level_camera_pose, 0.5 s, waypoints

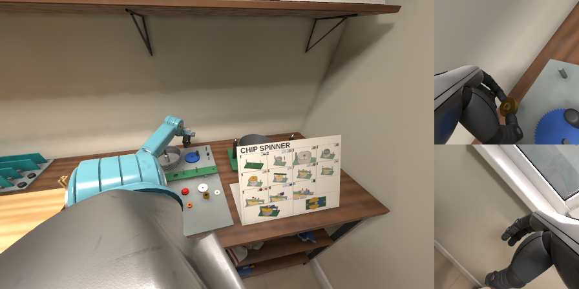R 518 294 -237, 0 100 0, 96 0 29, 60, tips 15 9 125, 24 84 126, 6 84 125. L -171 520 676, 0 100 0, -8 0 -100, 13, tips 17 -27 107, 17 -66 108, 6 -44 65. Base. Head 58 38. Camera 577, 0 61 79, 100 0 0
R629573191500600500596500529060t500500500i500500500m500500500 L457630419500600500492500400013t500500500i500500500m500500500 B500500500 E500500

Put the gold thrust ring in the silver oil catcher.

L482614415500600500467500406009t500498499i501504498 E499500
